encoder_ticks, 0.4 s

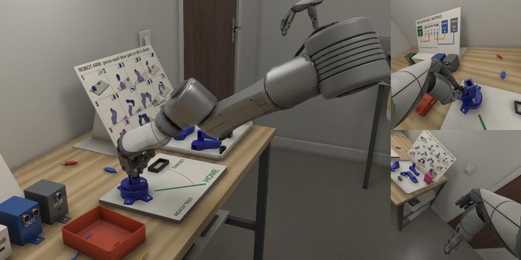R joints 63 106 -48 115 -78 59 -165, 497 -361 302, 1 0 -100, 96 29 1, 104, tips 9 -10 133, 25 112 135, 6 113 135, -11 113 131. L joints 50 98 -79 112 37 -40 117, 608 557 99, 27 -23 -94, -69 -73 -2, 0, tips 17 -40 134, 18 -61 135, 7 -48 68, -11 -47 60. Torso joints 706. Camera 53 1268 545, 45 -81 -36, -88 -48 0
2761,3252,1506,3357,1165,2723,166,104,9,-10,133,25,112,135,6,113,135,-11,113,131,2621,3166,1154,3327,2465,1597,3374,0,17,-40,134,18,-61,135,7,-48,68,-11,-47,60,706

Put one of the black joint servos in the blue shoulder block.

2762,3251,1506,3355,1164,2725,167,104,9,-10,133,25,112,135,7,113,135,-11,113,131,2616,3172,1156,3317,2497,1643,3370,0,22,-77,115,26,-22,111,7,-48,68,-11,-46,60,705
